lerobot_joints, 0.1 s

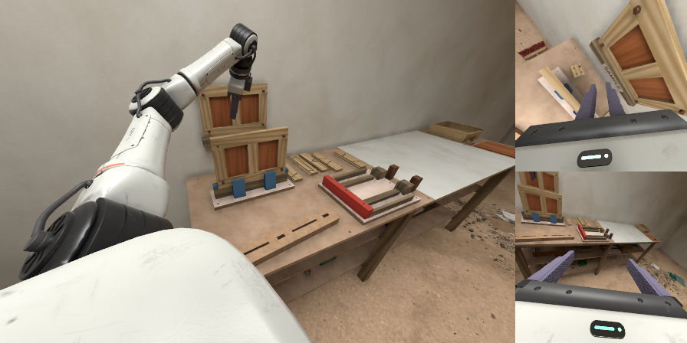R joints 13 59 50 120 -67 94 -22, 375 -335 420, 65 66 -38, 75 -64 18, 128. L joints 126 71 -99 64 -122 106 124, 423 718 365, 7 51 -86, 57 69 45, 23. Torso joints 405. Base. Head 57 33. Camera 118 75 544, 46 70 -55, 84 -55 0
{"right_j1.pos": 13.1, "right_j2.pos": 58.8, "right_j3.pos": 50.1, "right_j4.pos": 120.5, "right_j5.pos": -67.3, "right_j6.pos": 93.6, "right_j7.pos": -21.9, "right_grip.pos": 100, "left_j1.pos": 126.3, "left_j2.pos": 71.3, "left_j3.pos": -98.8, "left_j4.pos": 64.0, "left_j5.pos": -122.1, "left_j6.pos": 106.3, "left_j7.pos": 123.8, "left_grip.pos": 18, "t1.pos": 404.5, "forward.pos": 0.0, "left.pos": 0.0, "turn_left.pos": 0.0, "pan.pos": 57.0, "tilt.pos": 33.0}

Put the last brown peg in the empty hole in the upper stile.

{"right_j1.pos": 13.1, "right_j2.pos": 58.8, "right_j3.pos": 50.2, "right_j4.pos": 120.5, "right_j5.pos": -67.3, "right_j6.pos": 93.6, "right_j7.pos": -21.8, "right_grip.pos": 100, "left_j1.pos": 126.8, "left_j2.pos": 75.7, "left_j3.pos": -96.7, "left_j4.pos": 64.0, "left_j5.pos": -120.7, "left_j6.pos": 106.1, "left_j7.pos": 127.9, "left_grip.pos": 18, "t1.pos": 404.5, "forward.pos": 0.0, "left.pos": 0.0, "turn_left.pos": 0.0, "pan.pos": 56.9, "tilt.pos": 33.0}
